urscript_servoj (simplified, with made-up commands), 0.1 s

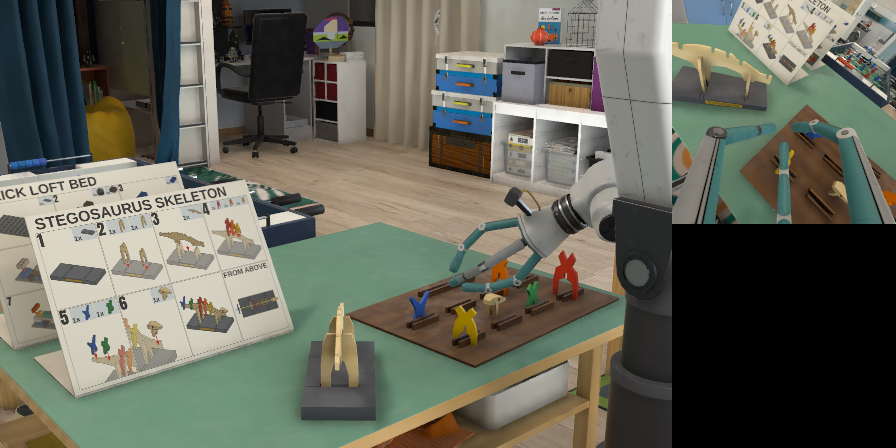R joints -18 30 -38 134 -8 -51 117, 420 -58 902, 70 40 -60, 46 -88 -5, 27, tips 0 -20 199, 17 10 199, -17 10 199. Torso joints 460. Base. Camera -576 866 1377, 80 -54 -27, -56 -83 -1
servoj([-0.3199, 0.5287, -0.6574, 2.3453, -0.1440, -0.8844, 2.0365])
rq_move(215)
set_thumb([0.000, -0.020, 0.199])
set_index([0.017, 0.010, 0.199])
set_middle([-0.017, 0.010, 0.199])
set_torso([0.460])
set_base([0.000, 0.000, 0.0000])

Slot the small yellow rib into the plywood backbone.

servoj([-0.4107, 0.5467, -0.6019, 2.3713, -0.2217, -0.8639, 2.0783])
rq_move(214)
set_index([0.017, 0.010, 0.200])
set_middle([-0.017, 0.009, 0.199])
